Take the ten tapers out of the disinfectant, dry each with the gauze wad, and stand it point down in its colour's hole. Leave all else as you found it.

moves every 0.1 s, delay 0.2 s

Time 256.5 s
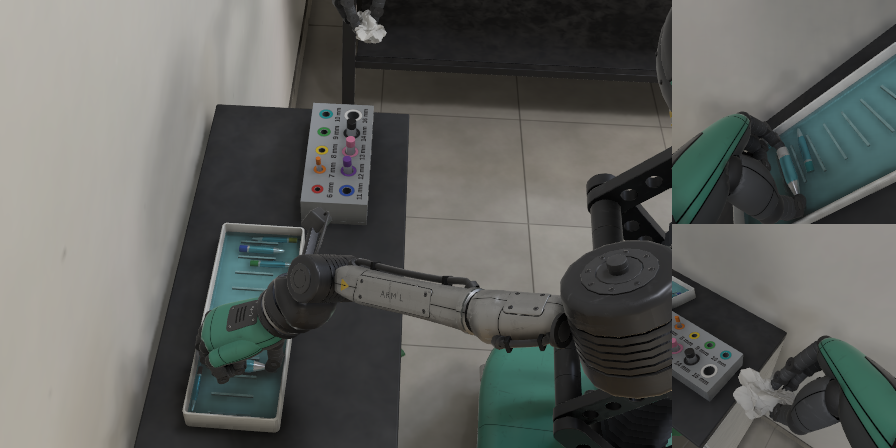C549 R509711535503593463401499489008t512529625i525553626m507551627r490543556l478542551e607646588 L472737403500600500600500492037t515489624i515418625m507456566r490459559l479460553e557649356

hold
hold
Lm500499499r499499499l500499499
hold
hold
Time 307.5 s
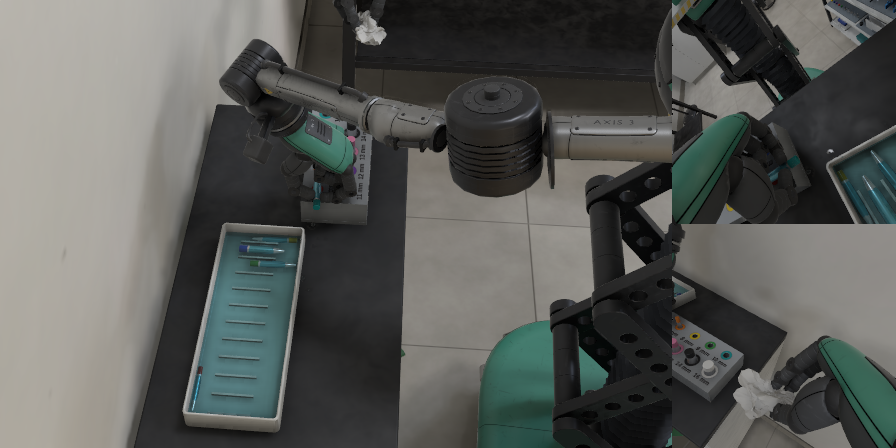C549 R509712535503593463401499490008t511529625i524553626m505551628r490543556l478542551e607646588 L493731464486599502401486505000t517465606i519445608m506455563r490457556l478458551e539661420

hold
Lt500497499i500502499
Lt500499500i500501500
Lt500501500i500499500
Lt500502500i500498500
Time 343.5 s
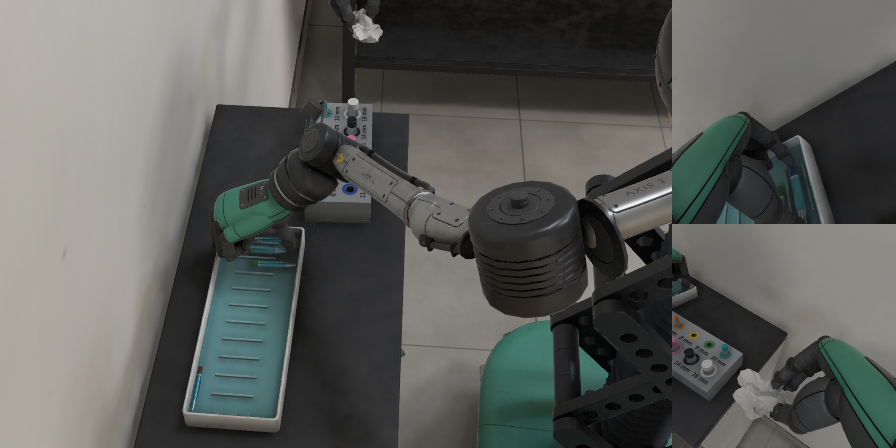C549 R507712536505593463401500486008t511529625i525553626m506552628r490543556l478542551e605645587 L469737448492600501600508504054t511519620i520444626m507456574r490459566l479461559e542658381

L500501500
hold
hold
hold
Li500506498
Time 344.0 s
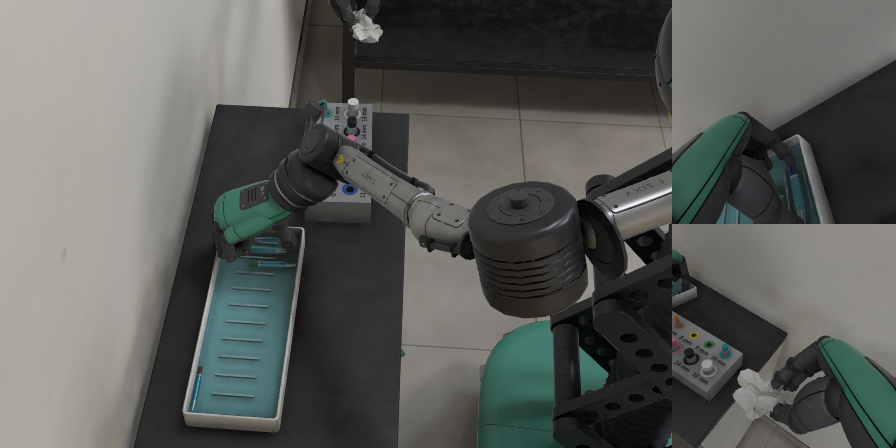C549 R507712536505593463401500486008t511529625i525553626m506552628r490543556l478542551e605645587 L469737448492600501600508504054t511519620i522444626m507456574r490459566l479461559e542658382

hold
Li499505498
Lt498497501i498505498
Lt497495501i499504498
Lt496496501
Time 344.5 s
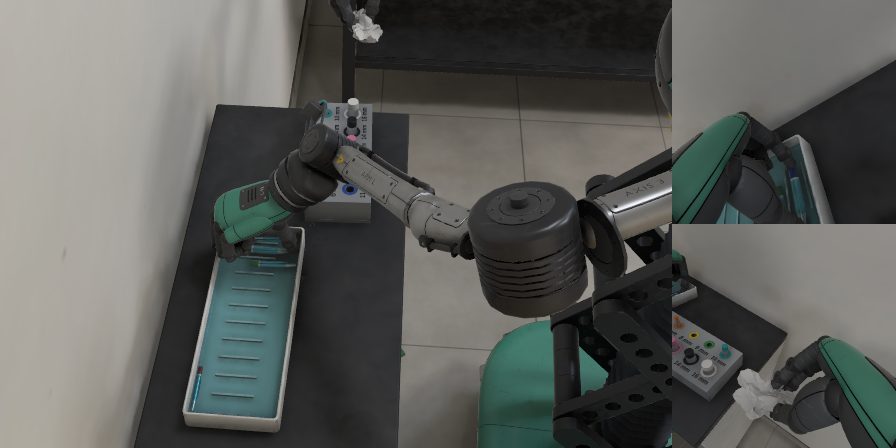C549 R507712536505593463401500486008t511529625i525553626m506552628r490543556l478542551e605645587 L469737448492600501600508504053t511520619i521448624m507456574r490459566l479461559e542658382

Lt498497500
Lt501498501
Lt501498501
hold
hold
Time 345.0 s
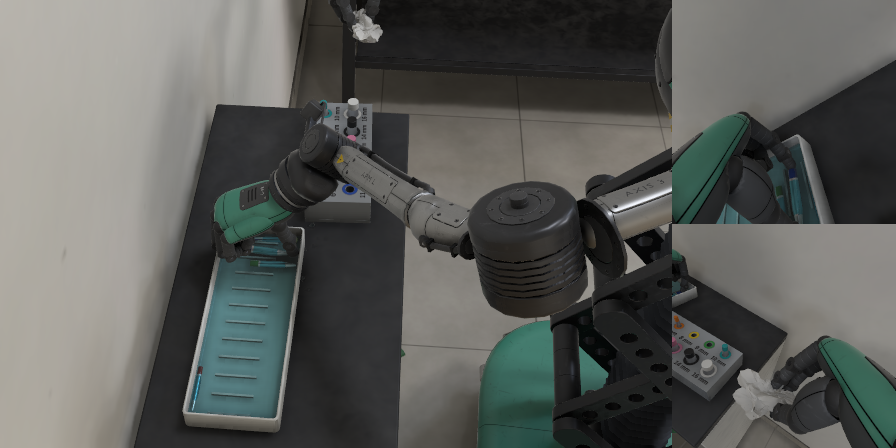C549 R507712536505593463401500486008t511529625i525553626m506552628r490543556l478542551e605645587 L469737448492600501600508504052t507520619i521449624m507456574r490459566l479461559e542658382

L500500500
hold
hold
L501500500
hold
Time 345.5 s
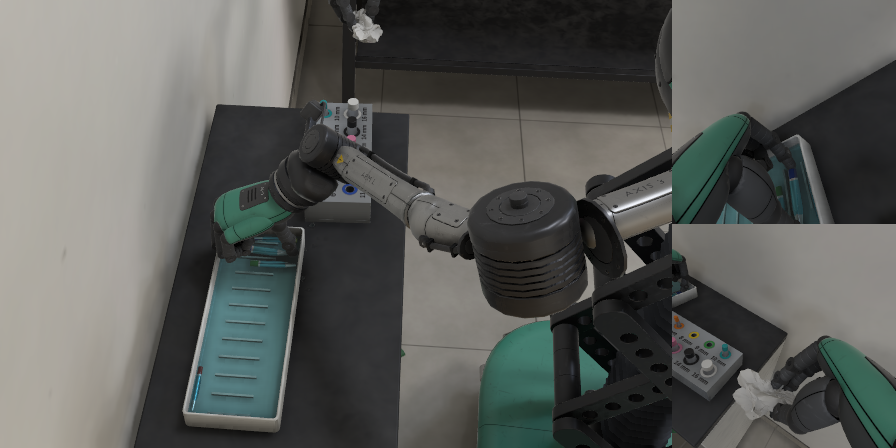C549 R507712536505593463401500486008t511529625i525553626m506552628r490543556l478542551e605645587 L469737448492600501600508504052t507519619i521449624m507456574r490459566l479461559e542658382

hold
L500500500t499491503
Lt500488504i500505498
hold
Lt502490503
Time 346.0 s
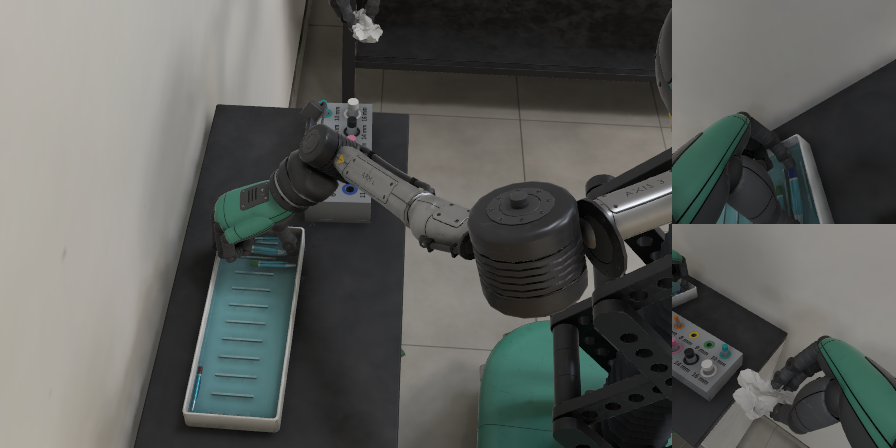C549 R507712536505593463401500486008t511529625i525553626m506552628r490543556l478542551e605645587 L469737448492600501600508504051t507518620i521449624m507456574r490459566l479461559e542658382

Lt502491503i499506497
hold
Lt502494502i499508496
hold
hold
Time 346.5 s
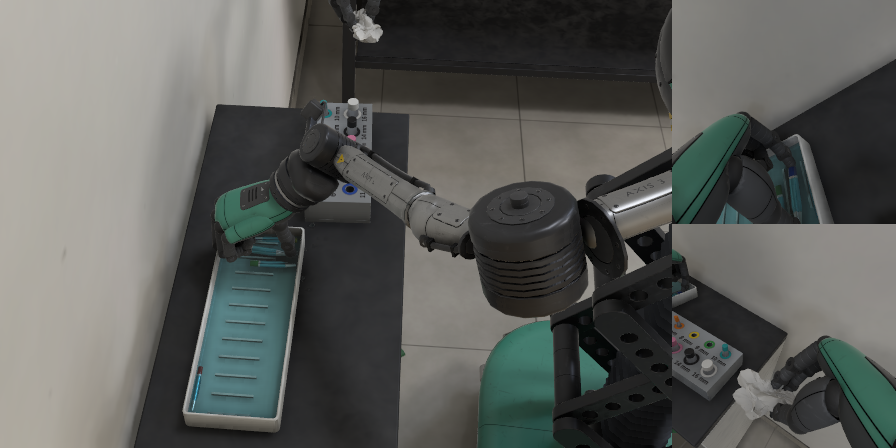C549 R507712536505593463401500486008t511529625i525553626m506552628r490543556l478542551e605645587 L469737448492600501600508504049t507516620i521447624m507456574r490459566l479461559e542658382

L500499500
L500498500
L500496500
L500495500
L500494500
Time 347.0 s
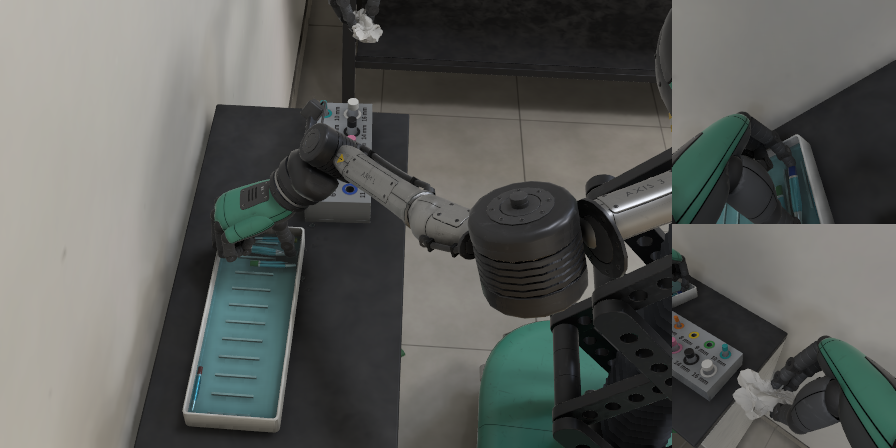C549 R507712536505593463401500486008t511529625i525553626m506552628r490543556l478542551e605645587 L469737448492600501600508504049t507516621i521447624m507456574r490459566l479461559e542658382

L500495500
hold
hold
L500499500
hold
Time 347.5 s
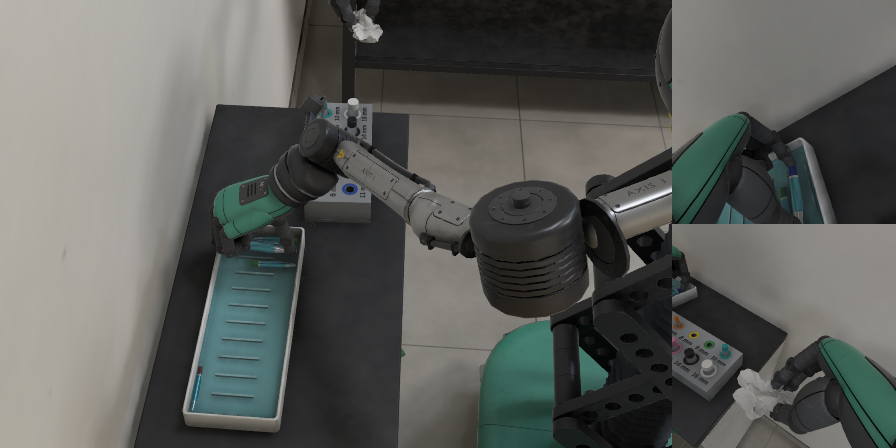C549 R507712536505593463401500486008t511529625i525553626m506552628r490543556l478542551e605645587 L469735448492600501600508504049t507515621i521447624m507456574r490459566l479461559e542657381

hold
L501497500
L501495500
L500491500
L500488500
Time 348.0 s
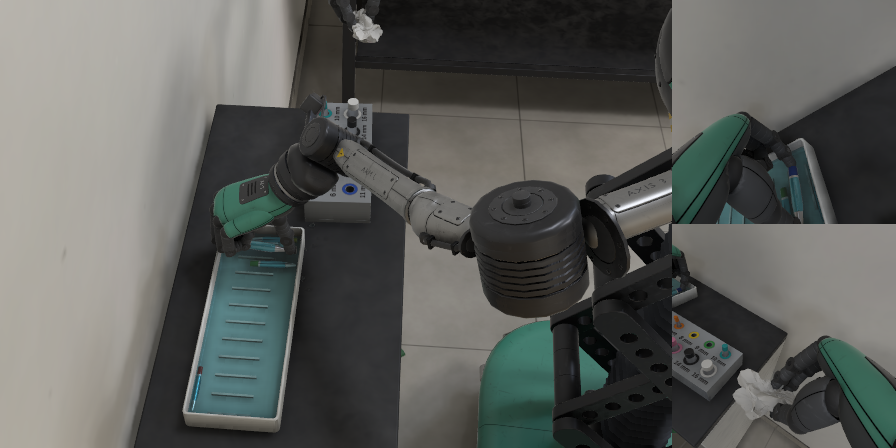C549 R507712536505593463401500486008t511529625i525553626m506552628r490543556l478542551e605645587 L469734448492600501600508504049t507515621i521447624m507456574r490459566l479461559e542657381

L503485501499495500500
L506483503499489500500
L511482506500481500500e495493512
L515481507500473500500e493493519
L519482509500466499500e491496528
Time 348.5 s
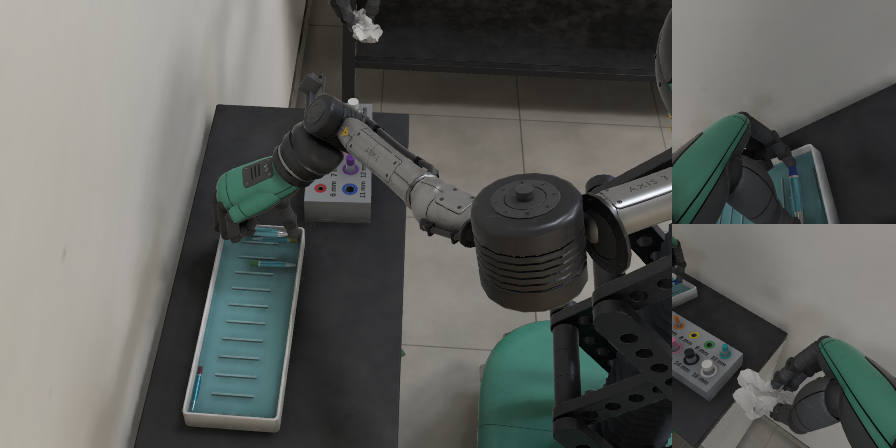C549 R507712536505593463401500486008t511529625i525553626m506552628r490543556l478542551e605645587 L471727449491600499599509514049t507515621i521447624m507456574r490459566l479461559e542655381

L520484510500463499500e491500534
L521488510499462499500
L521492509499462499500
L521497509499461499500
L521500509499461499500
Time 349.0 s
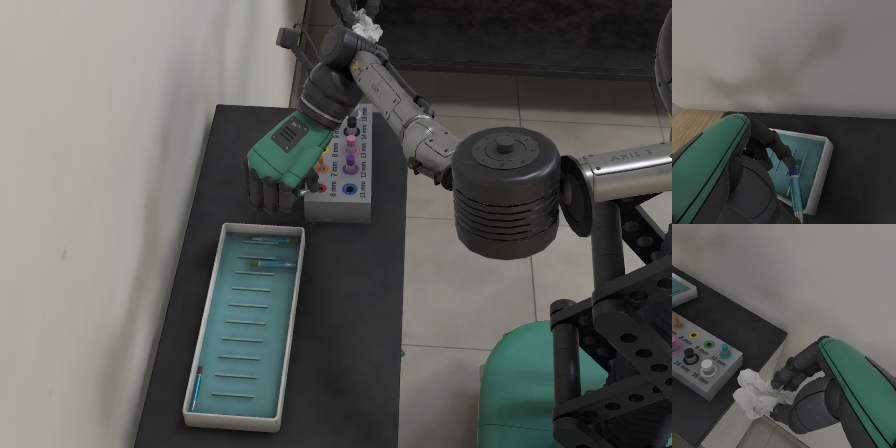C549 R507712536505593463401500486008t511529625i525553626m506552628r490543556l478542551e605645587 L480719453493600495572508568049t507515621i521447624m507456574r490459566l479461559e538654394

L521501509500462499500e501506537
L520501508500462499500e501498536
L519501508500464500500e502491531
L517502508500468500500e502489528
L513501506500475500500e502490521
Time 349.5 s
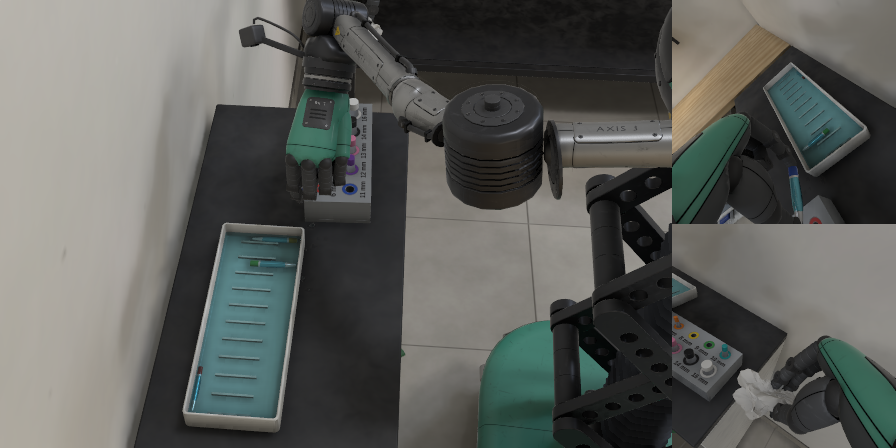C549 R507712536505593463401500486008t511529625i525553626m506552628r490543556l478542551e605645587 L491719457498600492513508599049t507515621i521447624m507456574r490459566l479461559e538657413

L508501503500483499500e502495514
L504500501500492499500e501498506
hold
hold
hold
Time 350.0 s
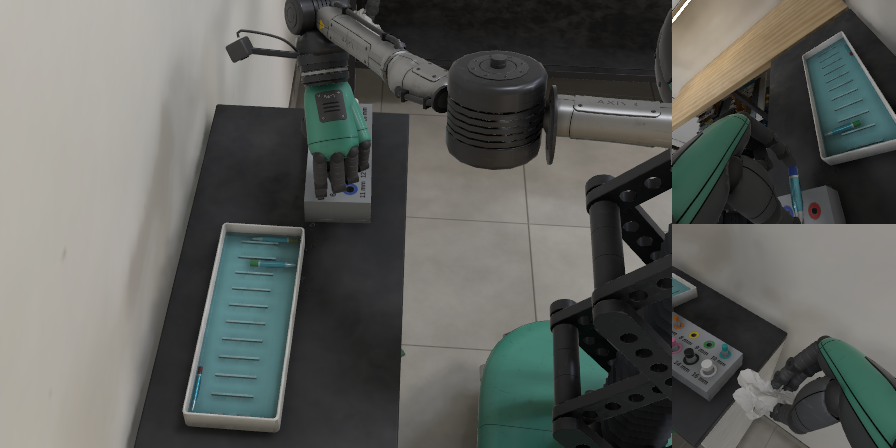C549 R507712536505593463401500486008t511529625i525553626m506552628r490543556l478542551e605645587 L496720459500600492480508598049t507515621i521447624m507456574r490459566l479461559e539654422

L504503501
L508507502501501500500
L508510503
L505511502
L503511501
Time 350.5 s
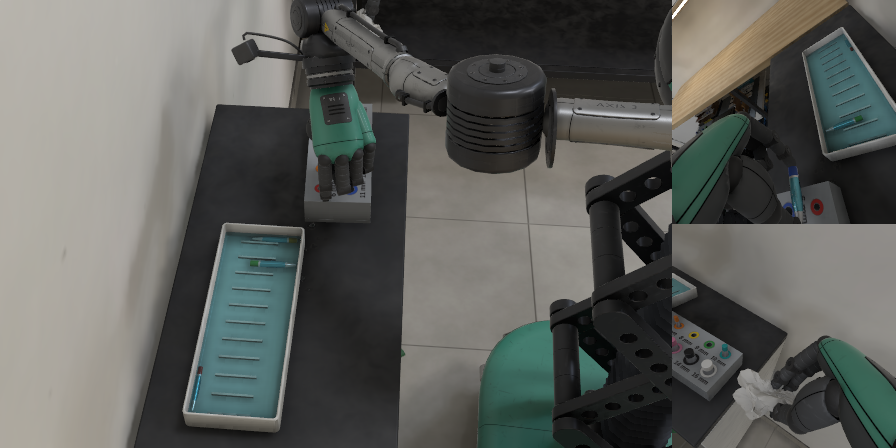C549 R507712536505593463401500486008t511529625i525553626m506552628r490543556l478542551e605645587 L498722460500600493481507598049t507515621i521447624m507456574r490459566l479461559e538655422

L501510500
L500507500
L500504500
L500502499
L500502499
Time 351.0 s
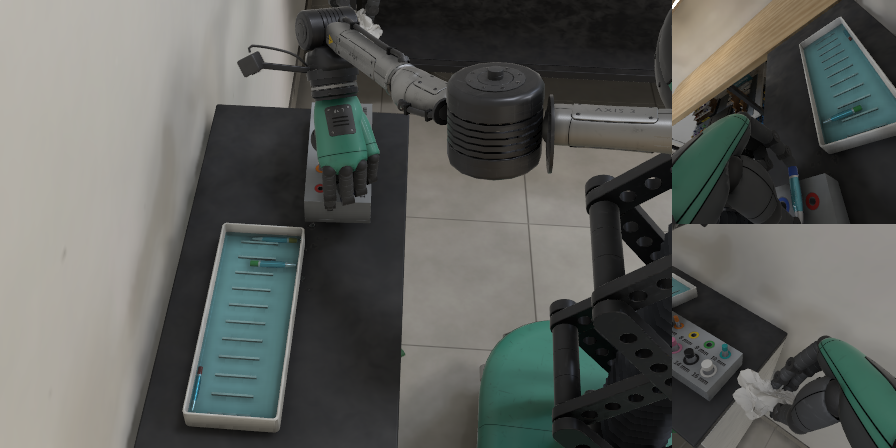C549 R507712536505593463401500486008t511529625i525553626m506552628r490543556l478542551e605645587 L499727460500600493481507598049t507515621i521447624m507456574r490459566l479461559e539657422

hold
hold
hold
Lt499508497i499497500
hold
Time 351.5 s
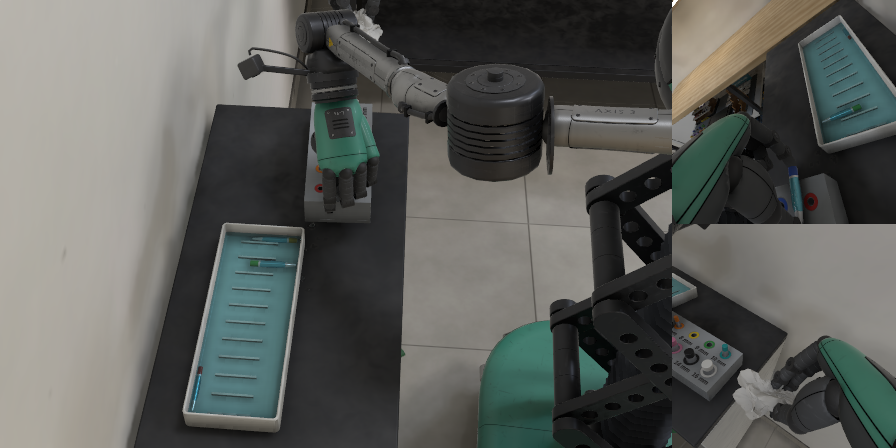C549 R507712536505593463401500486008t511529625i525553626m506552628r490543556l478542551e605645587 L499727460500600493482507598049t507515621i521447624m507456574r490459566l479461559e539658422

Lt498508497i499497500
Lt499507496i500497500
Lt499503498i500497500
Lt500499500i500496500
Lt501495503i500494501
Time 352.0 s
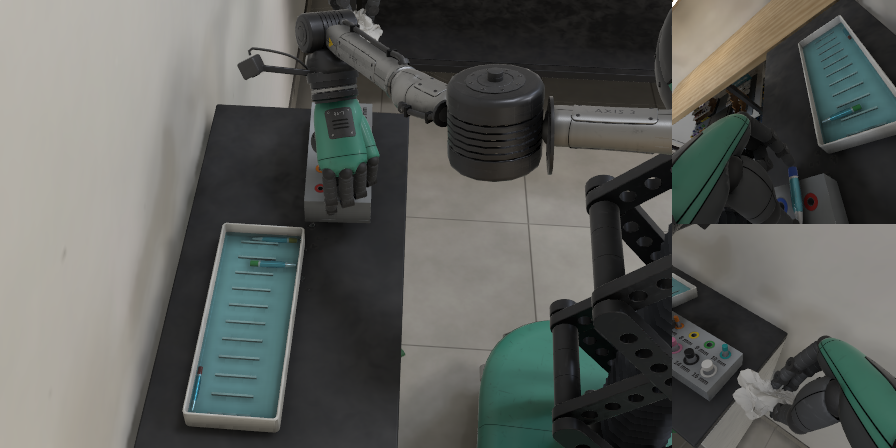C549 R507712536505593463401500486008t511529625i525553626m506552628r490543556l478542551e605645587 L499727460500600493481507598057t506522618i520442624m507456574r490459566l479461559e539658422

Lt501493503
Li501496501
Lt500498501
hold
hold
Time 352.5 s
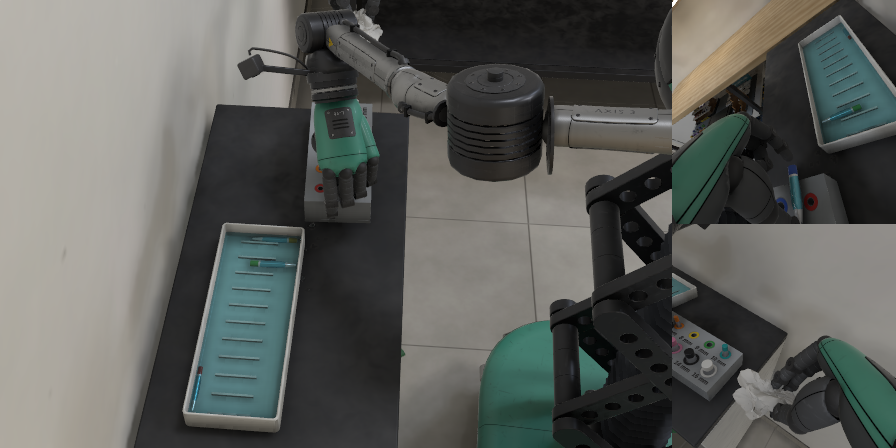C549 R507712536505593463401500486008t511529625i525553626m506552628r490543556l478542551e605645587 L499727460500600493481507598054t507516621i521436625m507456574r490459566l479461559e539658422

hold
hold
L500498500
L500497500
L500493500
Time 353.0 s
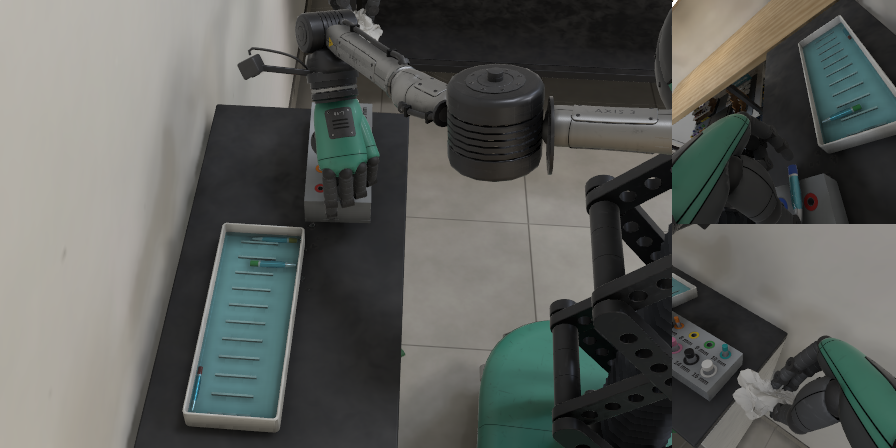C549 R507712536505593463401500486008t511529625i525553626m506552628r490543556l478542551e605645587 L499727460500600493481507598055t507516621i521435625m507456574r490459566l479461559e539658422

R500500498 L500488500
R499500492501500500500 L500481500500501500500e498485497
R498500483503500500500 L500478499500503501500e498476494
R496499470505501501500 L501481494500512506500
R495499459507501501500 L502487489500522510500
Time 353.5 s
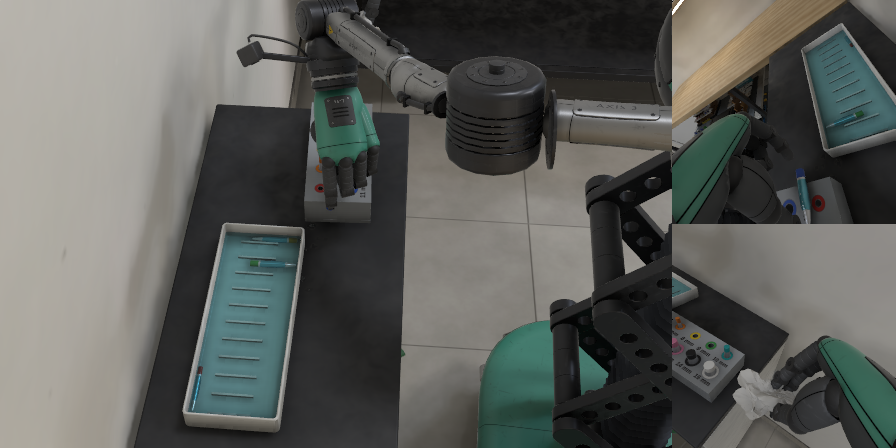C549 R507712534505593464401500486008t511529625i525553626m506552628r490543556l478542551e604645587 L499721460500600493482507598055t507516621i521435625m507456574r490459566l479461559e538655421

R494499450509501501500e465487485 L503492484502530514500
R493499446510502501500 L502495481504534516500
R493500445510502501500 L503497480506536516500
R493501445509502501500 L503497480507536516500
R493502446509502501500 L502498480510536515500e517494432
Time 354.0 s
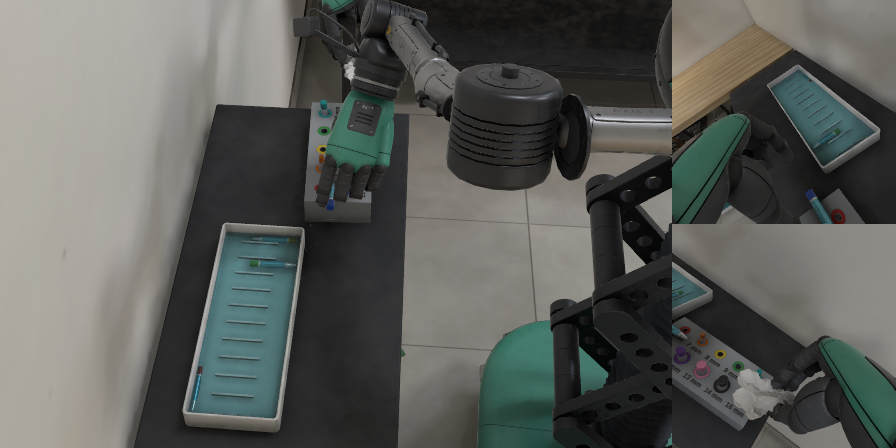C549 R504712512503598478401501488008t511529625i525553626m506552628r490543556l478542551e590639581 L498716453477597502527505596055t507516621i521435625m507456574r490459566l479461559e537643404

R492503446509502502500 L502500480512536513500e527511422
R493505449509502501500 L501503479513536511500e539524418
R494505453508502501500 L499505478514536511500e550524423
R496505465506501501500 L498508478515536509500e557517432
R497503477504501501500 L498508480516535507500e555511448
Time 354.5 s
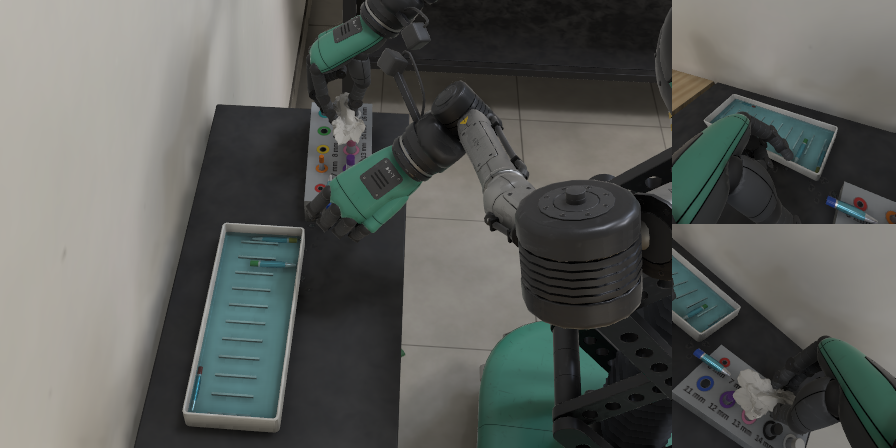C549 R500714486501600494400501492008t511529625i525553626m506552628r490543556l478542551e568637563 L499716445468586540579501561055t507516621i521435625m507456574r490459566l479461559e548643368

R499502490 L499507484514529504500
L499505487511522502500
R500500501 L499503492506512501500
hold
L499501500
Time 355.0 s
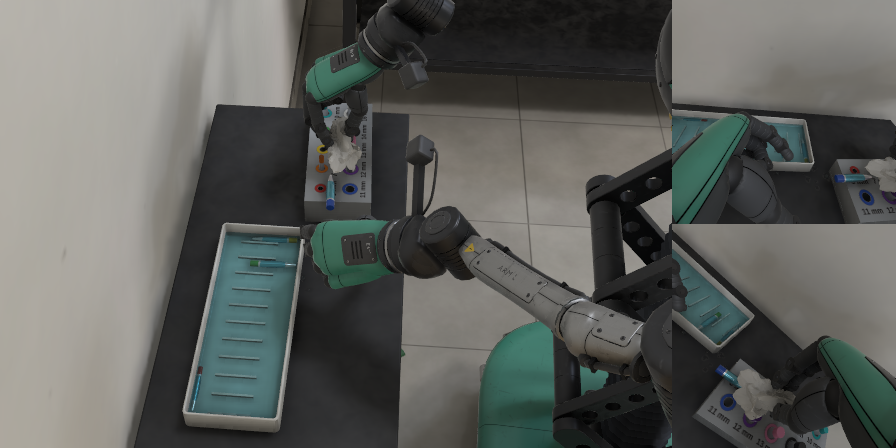C549 R499715478500600500400500493008t511529625i525553626m506552628r490543556l478542551e561638552 L499719438490571569599499515055t507516621i521435625m507456574r490459566l479461559e571649345

L499500500500500500500
hold
hold
Lt505487504i495481501
Lt508487504i495473501
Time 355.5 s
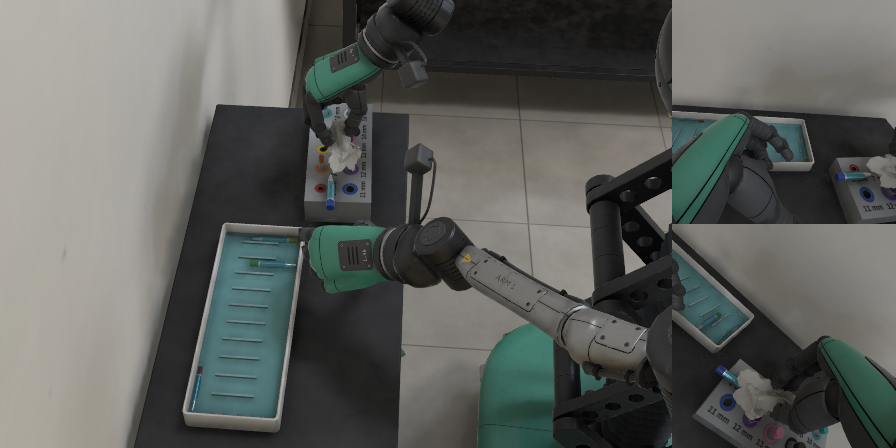C549 R499715478500600499400500493008t511529625i525553626m506552628r490543556l478542551e561638552 L499719437491571570599500513055t507516621i521435625m507456574r490459566l479461559e572649344

Lt507493503i495470500
Lt504505500i497478498
Lt502507498i499487497
Li500493498
Lt500502499i500497499
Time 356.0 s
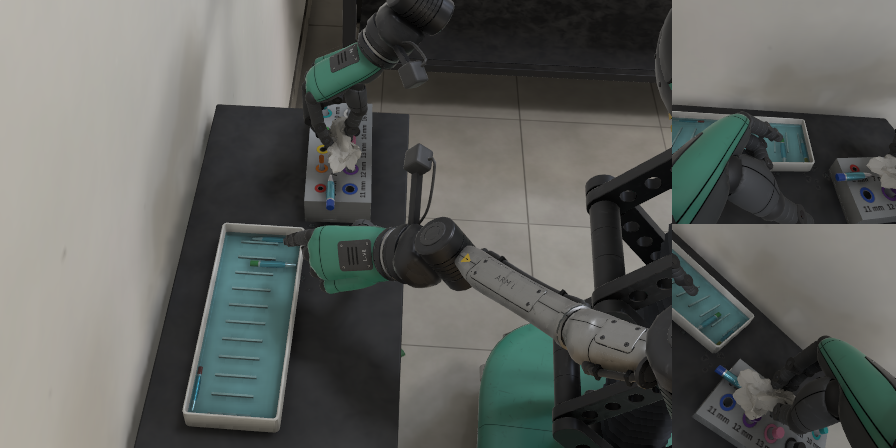C549 R499715478500600499400500493008t511529625i525553626m506552628r490543556l478542551e561638552 L499719437491571570599499513066t515509624i515399625m507456574r490459566l479461559e572649344

hold
hold
hold
hold
R497501484501500500500 Lt500491502i500503501
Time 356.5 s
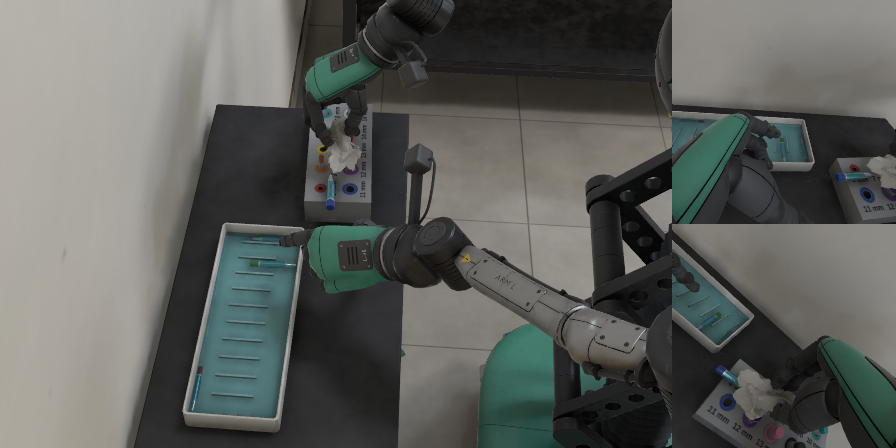C549 R499715478500600499400500493008t511529625i525553626m506552628r490543556l478542551e561638552 L499719437491571570599499513071t515512623i515395624m507456574r490459566l479461559e572649344

R495503470e486500472 Lt500486502i500508502
R495508468t505522494i497491497m499488493 Lt500484501i500511501
R497513477t505520495 Lt500488500i500512500
R499514487m498489494 Lt500490500i500511500
R500513495t505520494 Lt500488500i500512500
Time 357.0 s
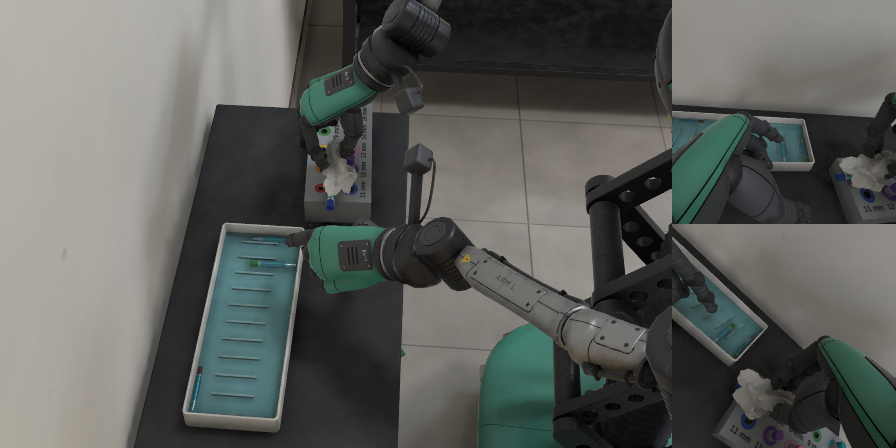C549 R498718468500600501400500493008t511529625i525553626m508551628r490543556l478542551e557638544 L499719437491571570599499513051t515497625i515405626m507456574r490459566l479461559e572649344

R500510500 Lt500485500i500513500
R501508501 Li500511500
R502506501 Lt500491500i500512500
R504505502 Lt500502500i500502500
R506503501t505523493i497490496m499487493 Lt500495499i500508499m500500499r500500499l500500499
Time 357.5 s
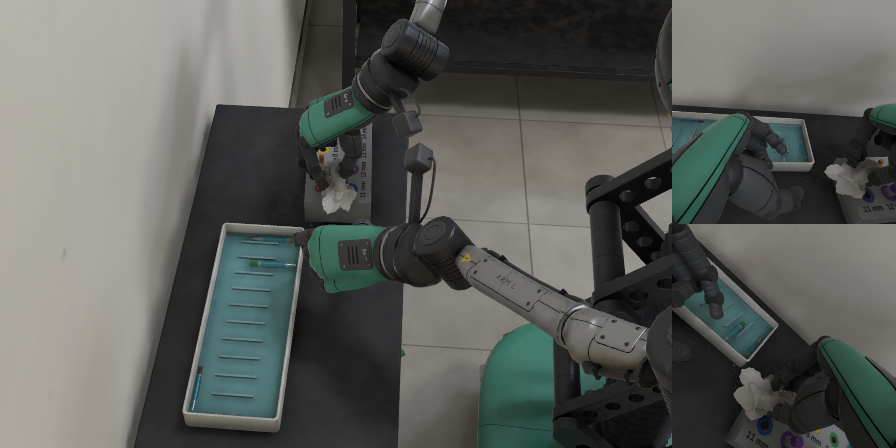C549 R498723465500600500400500493008t511529625i525553626m506551628r490543556l478542551e555642540 L499719438491571570599500513024t515479625i515424626m507456574r490459566l479461559e572649344

R508502501t505526491i497489495m499486492 Lt500498500i499504500m499500500r500501500l501500500
R509501501t506529490i496488494m500485491 Lt500497499i500504499
R509501501t506531489i496487494m501484491 Lt501491498i501509498m500500498r500500498l500500498
R510501500t507533487i495486494m498483490 Lt500499500i500501500m500500501r500499500l500500501
R509501500t507535486 Lt500495499i500506499m500500499r500499499l500500499
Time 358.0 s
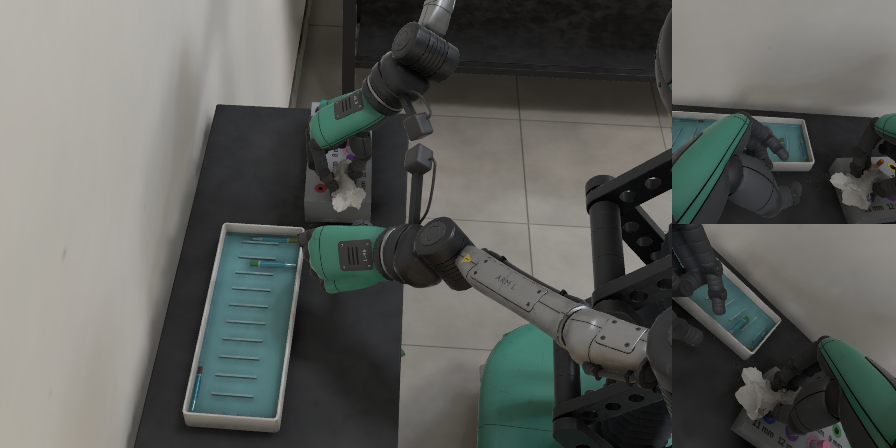C549 R501724466500600500400500493006t511530625i524552625m506550627r490543556l478542551e555642541 L499719437491571570599500513016t515475624i515432625m506457574r490460566l479461559e572649344

R509501500i496486494 Lt499503501i499497501m500500502r500500501l500500501
R509500500
R510500500
R509500500
R506497500t510533487m497482489
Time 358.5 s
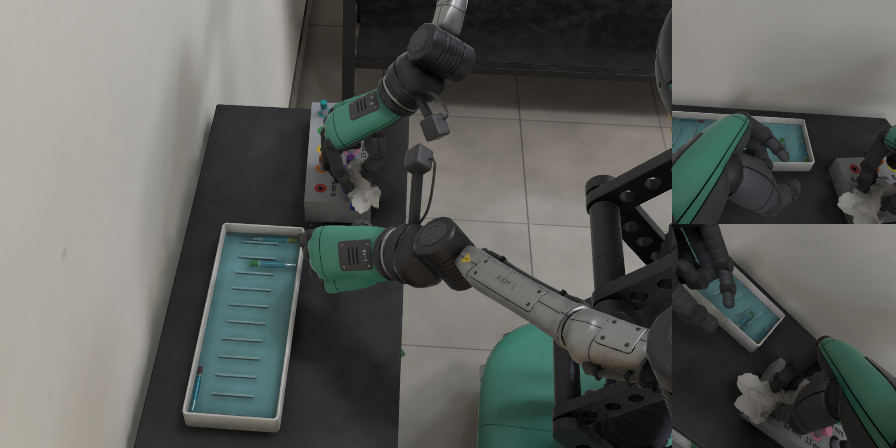C549 R506724466500600500400500493004t508531625i525550625m507551627r490543556l478542551e556642542 L499719437491571570599500513013t515473624i515433625m506457574r490460566l479461559e572649344

R502494500
R500493500t511529490i495491496m497483490
R500492500t511520495i496495498m498486493
R501491502t510516496i497496498m498488494
R501490504t510517496 L501500502
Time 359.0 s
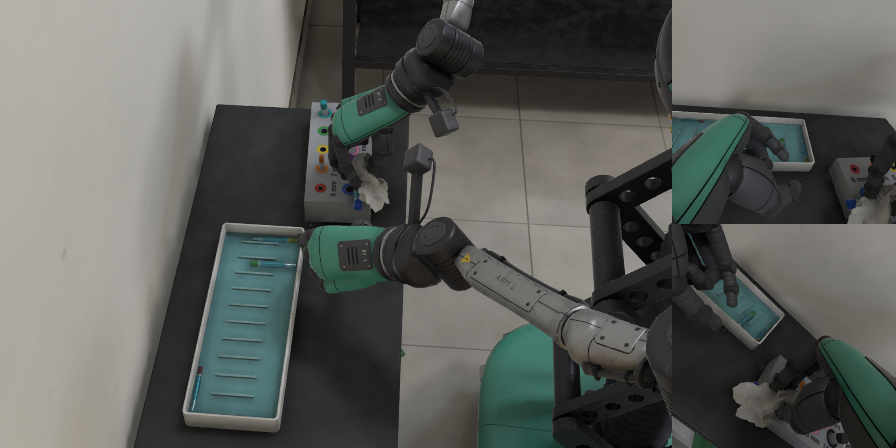C549 R508722466500600500400500493003t506533624i524549625m508552628r490543556l478542551e556641543 L499719437491571570599499513014t515474624i515433625m506457574r490460566l478461559e572649344

R500488511499499500500 L504500510500502500500
R500485519498499500500 L507502520500504500500
R500486532496499499500 L511503532500507500500
R500489542494499499500 L513505539500509501500e478502516
R499491549492499499500t506521494i498491497m497487493 L513507538500508501500
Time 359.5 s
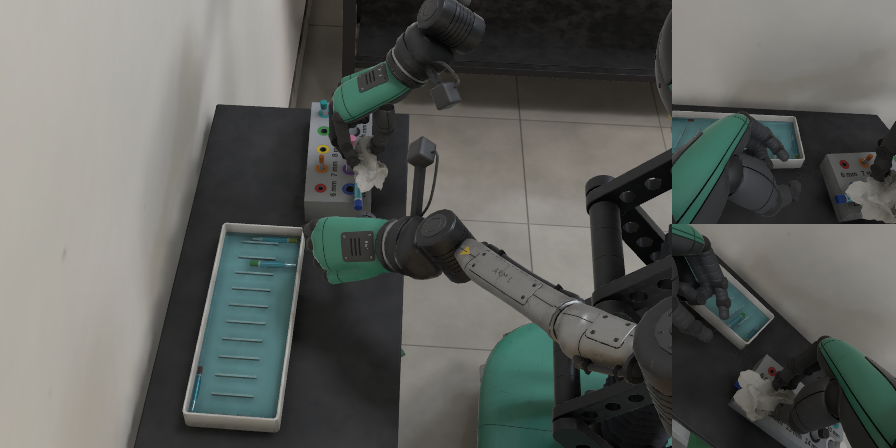C549 R508716471500600498400500492007t510530625i524553626m508552628r490543556l478542551e559638549 L501720443494571570600499510014t515474624i515433625m506457574r490460566l478461559e570650345

R499492552492499499500t506519495m497488494 L511508531500507500500
R500493552492498499500i498491497 L508507521500505500500
R501494551492498499500 L505504513500503500500
R500495551492499499500e540501530 L503502506
R500498552492499499500
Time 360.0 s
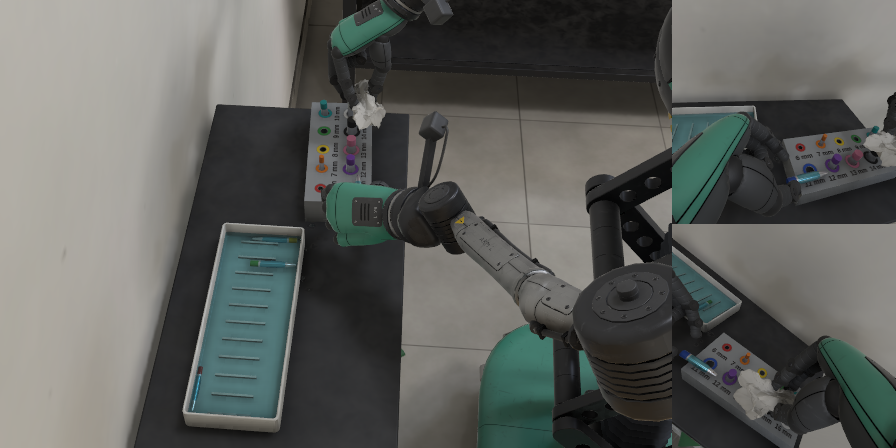C549 R508712496502599485401500490008t511530625i524553626m506552628r490543556l478542551e576637571 L507723458502571571600500497014t515474624i515433625m506457574r490460566l479461559e560652353

R499500552492499499500t505523493i497490496m499487493 L500500500
R499502552493499499500t505521494i498491496m500488493
R499501551493498499500t505523493i498490496m501487493
R500501548493498499500t505521494
R500501538494499499500t505520494i497492497m497489494
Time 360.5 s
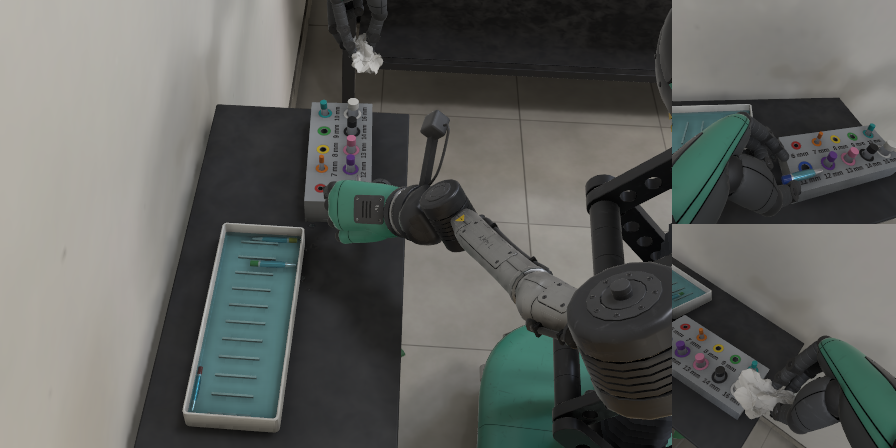C549 R507711522504596471401501488007t511530625i524553626m507551628r490543556l478542551e596640584 L507724459502571571600500497014t515474624i515433625m506457574r490460566l479461559e559653354

R501501526496499500500t505523493i497491496m496488493
R500500512t505520494i497492497m496489494
R500500504
hold
hold
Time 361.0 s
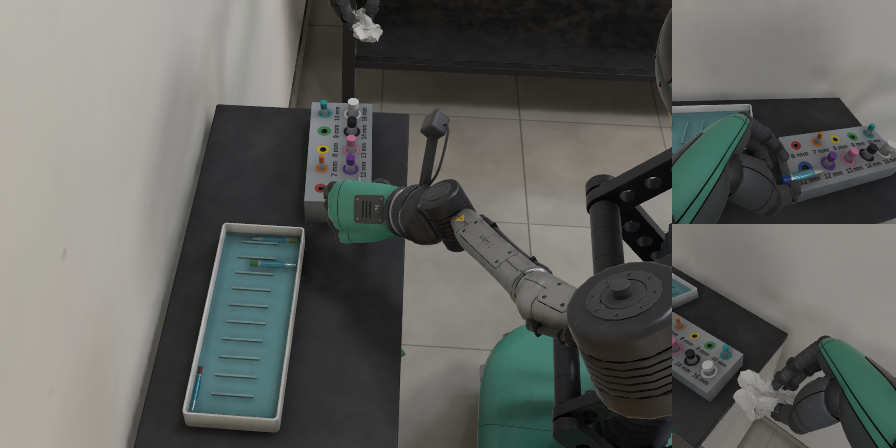C549 R507711536505593463401500486007t511530625i524553626m506552628r490543556l478542551e605644587 L507724460502571571600500497014t515474624i515433625m506457574r490460566l479461559e559653354

R500500492502500500500 L497495490500498500500
R501500482503501500500 L494491478500496500500
R501500468505501500500e484489495 L490488463500493501500
R501500458507501501500 L488490455501490500500
R501499450509501501500 L488494458501491500500e524495483
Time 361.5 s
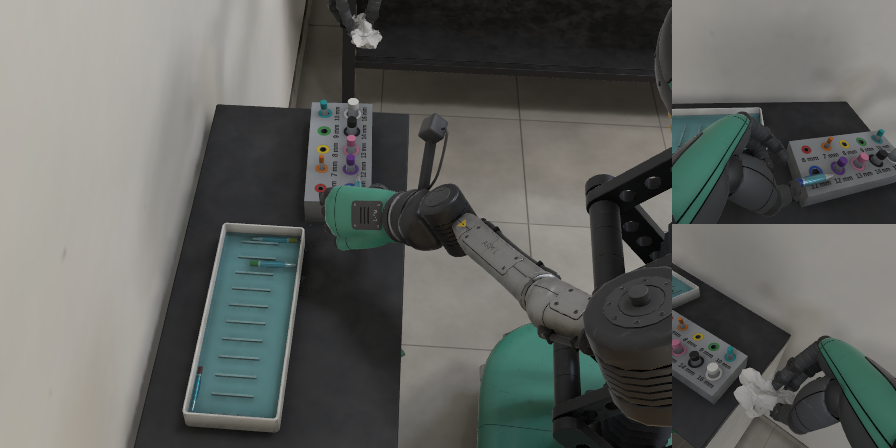C549 R507712532505594466401500487008t511530625i524554626m506552628r490543556l478542551e603643587 L505721454499571571600500501014t515474624i515433625m506457574r490460566l479461559e562652351

R501500446509502501500 L491499468500493500500e517497489
R500500446509502501500 L494499483e508497495
R500502446509502501500
R501503446510502501500
R501503446510502501500
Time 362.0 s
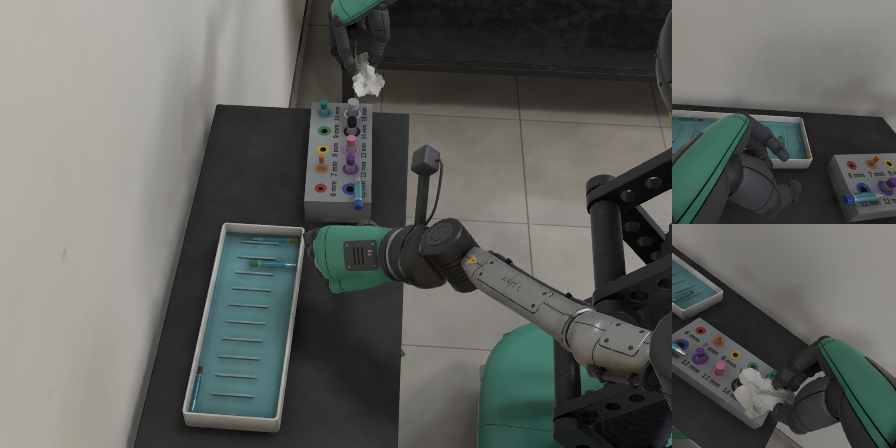C549 R508712506503598481401501489008t512530625i524554626m506552628r490543556l478542551e588637579 L501719438491570570599500513014t515474624i515433625m506457574r490460566l479461559e572650344

R501505448509502501500
R501506453508502501500
R501506465506502501500
R501504478504501501500
R501502489t505521494i498490496m500488493
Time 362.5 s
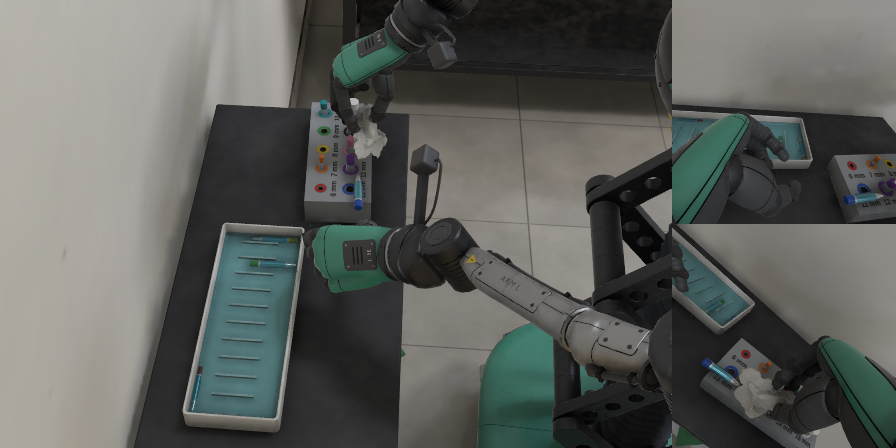C549 R508715481501600498400501492008t512530625i524554626m506552628r490543556l478542551e566636560 L500719438491571570599500513014t515474624i515433625m506457574r490460566l479461559e572649344

Rt505520495i498491497m500488494
hold
hold
R498501486m496489494e493497487
R496502472e486500474
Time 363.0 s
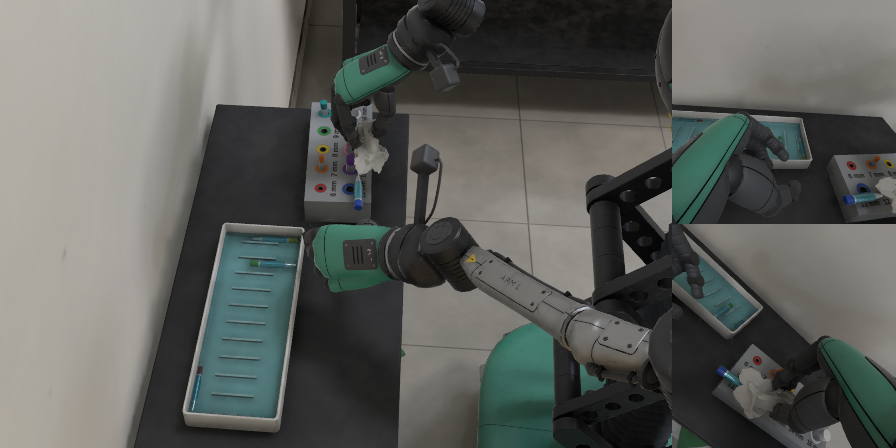C549 R508716477500600500400500493008t512529626i524553626m509552628r490543556l478542551e562636554 L501719438491571570599500513014t515474624i515433625m506457574r490460566l479461559e572649344

R496507469
R498513477
R499513487t504520494
R500512495
R501510499
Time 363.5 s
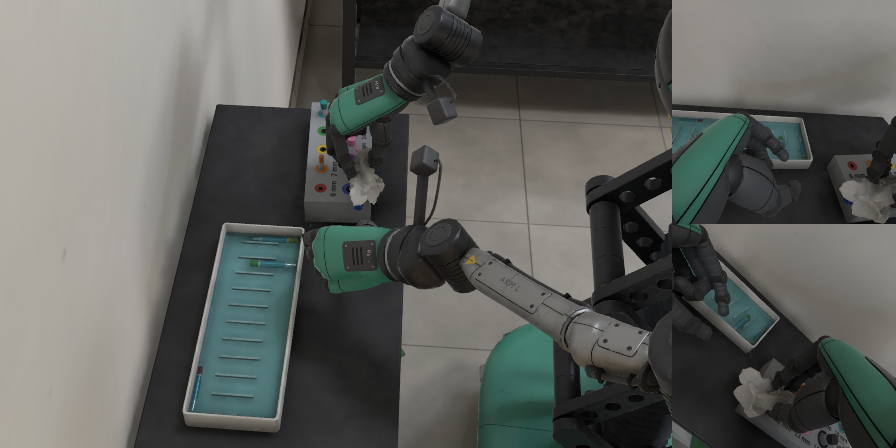C549 R507720466500600500400500493008t512530626i524554626m505552628r490543556l478542551e557638544 L500719438491571570599500513014t515474624i515433625m506457574r490460566l479461559e572649344

R500509502
R499507502
R497505502
R495503501t505523493i497489496m500487493
R493502501t505526492i497488495m500486493
